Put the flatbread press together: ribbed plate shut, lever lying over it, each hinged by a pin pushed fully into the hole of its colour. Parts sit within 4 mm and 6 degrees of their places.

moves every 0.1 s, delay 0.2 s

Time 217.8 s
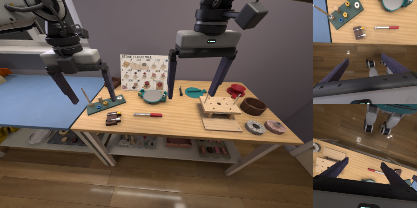C542 R524555318500600500401500489128e591499287 L437567325500600500599500511128e387511269

hold
B504500502
B514500509
B528500518
B541501525
B550502531
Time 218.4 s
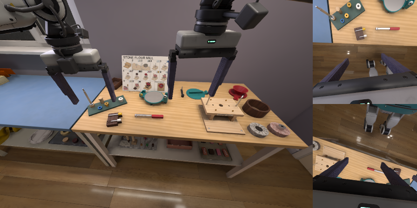C542 R524555318500600500401500489128e591499285 L437567325500600500599500511128e388511269

L499501501 B556502535
R499500500 B559502537
B559502536
B555502534
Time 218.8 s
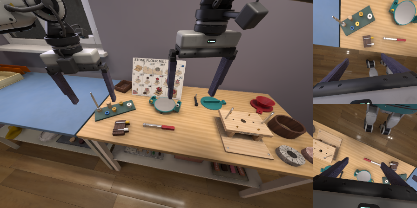C542 R524555318500600500401500489128e592499282 L437567325500600500599500511128e388511268

B547501529
B536501523
B524500515
L501499498 B511500507
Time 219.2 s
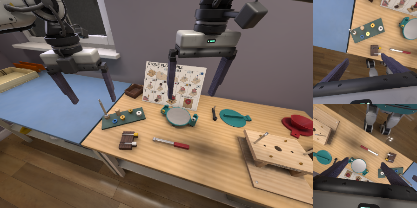C542 R524555318500600500401500489128e592499283 L437567324500600500599500511128e388511268

hold
hold
hold
hold
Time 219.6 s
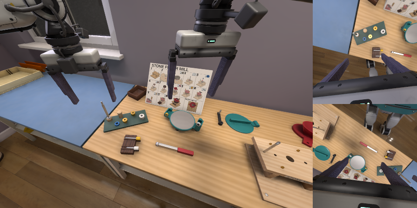C542 R524555318500600500401500489128e591499287 L437567324500600500599500511128e387511270

hold
hold
R500500500500516500460 L506506499500496501460
R500500500500533500460 L513513498500492503460
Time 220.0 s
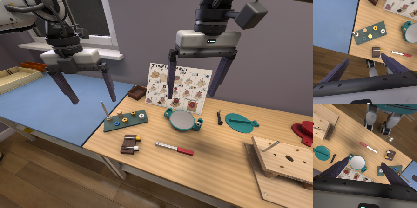C542 R524555318500600500401500489128e591499287 L437567324500600500599500511128e387511269

R500500500500543500460e498490493 L518519498501488505460
R500500500500550500460 L521522497501484506500
R500500500500553500460 L522523497502483506500
R500500500500553500460e497487491 L521522497502483506500
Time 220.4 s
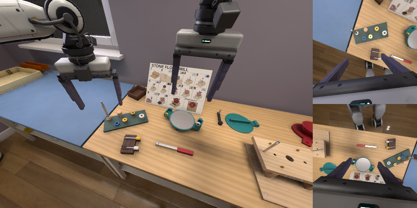C542 R524555318500600500409500541092e590497285 L444573324494600500597506526128e391510272

R500500500500553500460 L519520497503483506500
R500499500500553500460e496486490 L519519497503483506500
R500500500500553500469 L519519497504483506460
R501501500501549500500 L518519498504483506460
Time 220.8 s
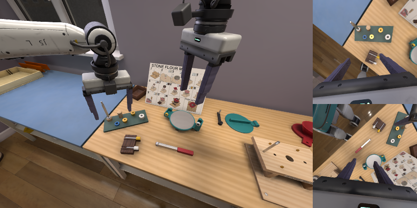C542 R524555318500600500468500595058e589491282 L453583322484599501585513550104e400510279

R506504502501534500500 L517518498504483506460
R513507504500518500500e505498495 L517518498505483506460
R520511507500514499500 L518518498506483506478
R524513508500516499500 L518518497506484506500
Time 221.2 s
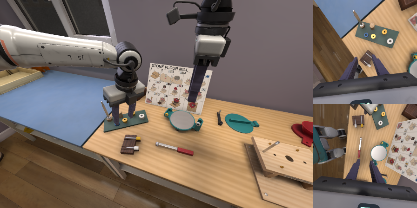C542 R526556319500600500529500596038e588487278 L461592321474596501567518572045e412511285

R525514508500517499500e516512500 L518518497506484506500e533504507
R525514508500518498500e516515502 L518519497506484506500
R524514508500518498500e516517503 L519519498507484506500
R523513507500518498500e515514502 L520520497508484505500
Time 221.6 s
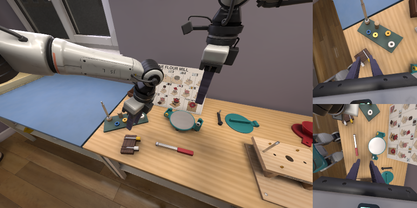C542 R536562322502600500552499586038e593490277 L469600320464593502545516588034e426513289

R522512507501518498500e513511500 L520521497508484505500
R522512507501518498500e512514501 L518523497508485506500
R521512507501518498500e511513500 L509525498508487506500
R521512507501518498500e511512500 L499524500507489504500e512519503
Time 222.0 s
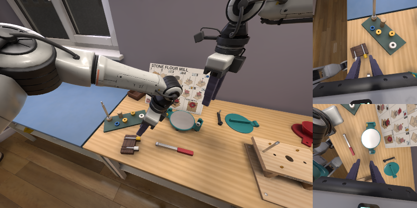C542 R546568326504600499574497567038e600496278 L478609319455589502520508598034e442518292

R520511506501518498500e511513501 L494519501505493502500e500518504
R519511506501518498500 L494513500502497501500e496513503
R520511506501518498500 L497506500501499500500e497507502
R520510507501518498500e508510499 L498502500
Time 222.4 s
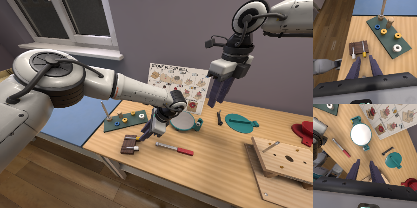C542 R556573329507600499590494544038e605502278 L477619319449586502506501600034e449527293

R519510507502518498500e509514500 L499501500500500500500
R518511506502516498500
R511506503501510499500
hold
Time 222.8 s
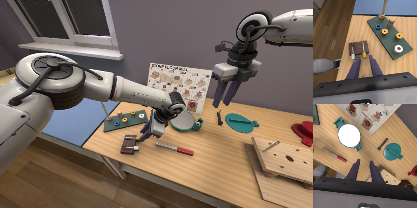C542 R564578332509600499598491517038e608507277 L477620319449586503505500600034e448528293

R500500500
hold
R501501500500501500500
R508504502500508499500
R516509505501515498500e505508500
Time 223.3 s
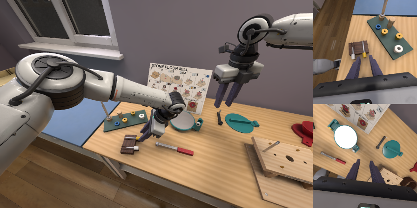C542 R566579332510600499599491511038e610508277 L477620319449586503505500600034e448528293

R519511507502518498500e508514500
R519511506502518498500e507510498
R519510506502518498500
R518510506502518498500
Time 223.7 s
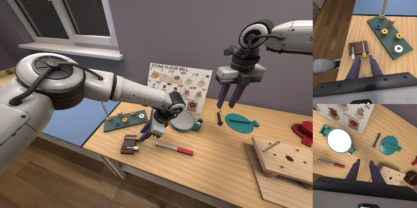C542 R572582334511599498599489492038e611512277 L477620319449586503505500600034e448528293

R519511506502518498500e506511499
R519510507503518498500e506513499
R519511506503518498500
R519510506503517498500
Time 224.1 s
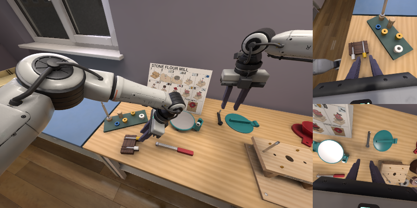C542 R580587337513599497592486464038e614515277 L477620319449586503505500600034e448528293

R520510506503517498500
R519511506502518498500
R519511506502518498500e502509502
R519511507503518497500e503511501
